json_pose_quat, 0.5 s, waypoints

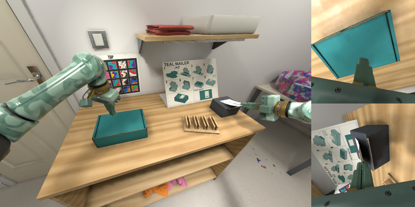R 522 -592 113, 87 20 -44, -45 -1 -89, 0. L 608 74 140, 11 -8 -99, 59 81 0, 0. Base. Head -15 36. Camera 216 -23 445, 78 -21 -59, -26 -97 0
{"right": {"position": [0.522, -0.592, 0.113], "rotation": [0.426, -0.640, 0.559, -0.312], "gripper": 0.000}, "left": {"position": [0.608, 0.074, 0.140], "rotation": [0.062, 0.307, 0.949, -0.020], "gripper": 0.000}, "base": [0.000, 0.000, 0.000], "head": [-0.260, 0.629]}

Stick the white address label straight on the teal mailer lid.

{"right": {"position": [0.546, -0.506, 0.168], "rotation": [0.381, -0.661, 0.589, -0.266]}, "left": {"position": [0.621, 0.072, 0.148], "rotation": [0.065, 0.444, 0.893, -0.037]}}
